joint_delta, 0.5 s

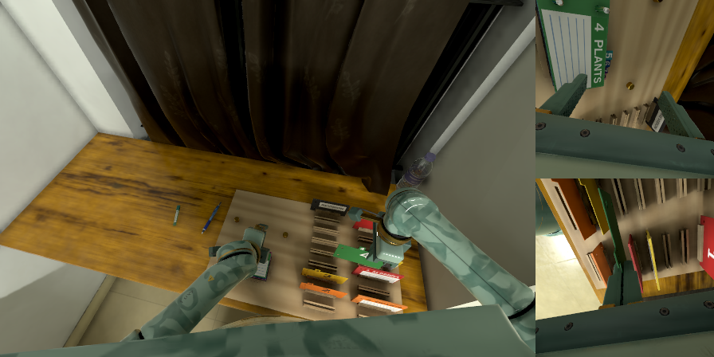R joints -3 38 -19 115 79 -120 2, 280 -291 931, -7 3 -100, 93 -36 -8, 1. L joints 4 6 -48 90 11 -67 -43, 361 -5 863, 49 -24 -84, 78 -32 54, 96. Torso joints 511. Base. Camera 96 -7 1540, 60 -5 -80, -9 -100 0

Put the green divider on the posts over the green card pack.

R714357388308568398618499 L458511469496201760572500
